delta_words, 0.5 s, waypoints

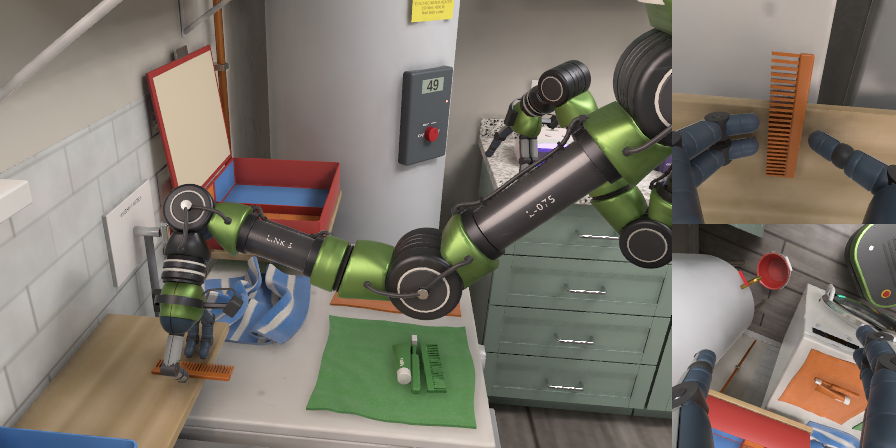R 388 435 1247, -16 98 13, 31 18 -93, 126, tips 0 -75 146, 12 74 147, -12 74 147. L -214 573 711, -1 100 0, -13 0 -99, 40, tips 0 29 129, 12 -28 131, -12 -28 131. Base. Camera 628, 0 42 91, 100 -1 0

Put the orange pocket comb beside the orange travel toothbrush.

R right 0i500500500m500500500 L right 45 near 7 tipaway 0 open 1t500500500i500500500m500500500 B500500500
